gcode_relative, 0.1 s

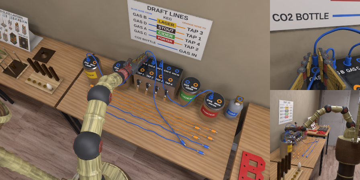R 924 123 1040, 95 -25 -17, -26 -97 1, 17. Base. Camera -8 -294 2242, 46 26 -85, 41 -91 -6

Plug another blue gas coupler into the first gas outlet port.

G91 G1 X4.5 Y5.1 Z3.2 A0.0 B0.0 C0.0 S0.4
